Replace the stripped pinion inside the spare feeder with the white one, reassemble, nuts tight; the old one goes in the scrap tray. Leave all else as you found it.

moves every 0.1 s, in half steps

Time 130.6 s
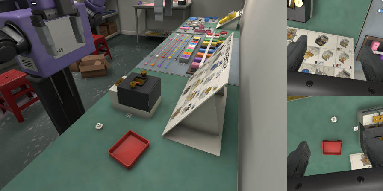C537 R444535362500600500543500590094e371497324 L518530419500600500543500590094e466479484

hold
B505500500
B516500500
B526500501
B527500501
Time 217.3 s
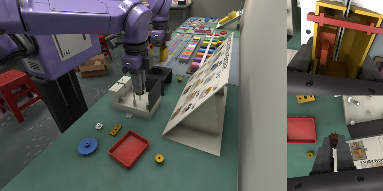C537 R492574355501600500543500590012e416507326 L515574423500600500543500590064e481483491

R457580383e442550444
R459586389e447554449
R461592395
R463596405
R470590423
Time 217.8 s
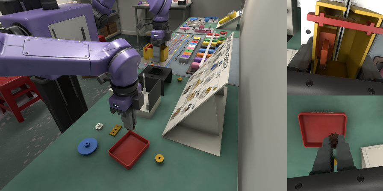C537 R485592334500600500543500590012e405517315 L515574423500600500543500590064e481483491

R478576447
R489554470
R494530486
R498512496
hold
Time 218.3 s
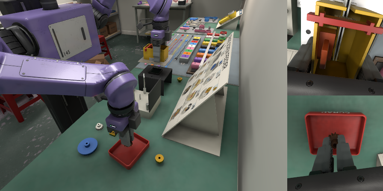C537 R483600328500600500543500590012e403522313 L515574423500600500543500590064e481483491

hold
R500514500
R500528500e506518498
R500538500
R500538500
R500532500
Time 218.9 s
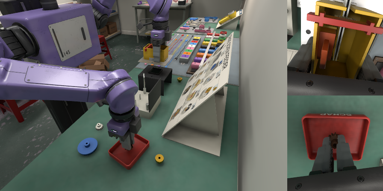C537 R483605328500600500543500590012e404524313 L515574423500600500543500590064e481483491

R500526502
R500516502
hold
hold
hold
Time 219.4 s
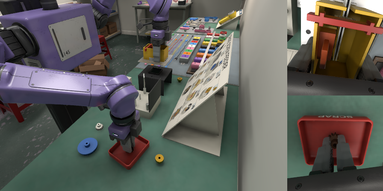C537 R483609328501600500543500590012e405525313 L515574423500600500543500590064e481483491

R498504500500500500520
hold
hold
hold
R500488500
